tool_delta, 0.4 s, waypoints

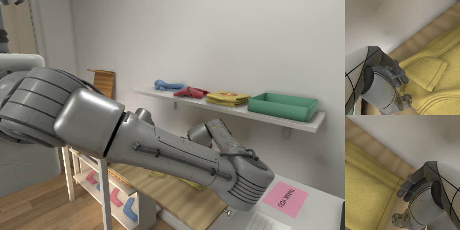R 168 493 788, 1 100 1, 67 -1 75, 32, tips 15 27 134, 24 75 135, 6 75 135, -11 74 131. L -55 491 976, 1 100 1, -67 1 -74, 23, tips 16 -34 133, 24 -71 134, 6 -74 135, -12 -75 131. Base. Camera 1299, 1 29 96, 100 -2 0

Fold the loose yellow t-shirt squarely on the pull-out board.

R504479519498500500477t501513497i500492499m500495499r500500500 L525548520501501500506t499506502i500498501m500501501r500500500 B500500500
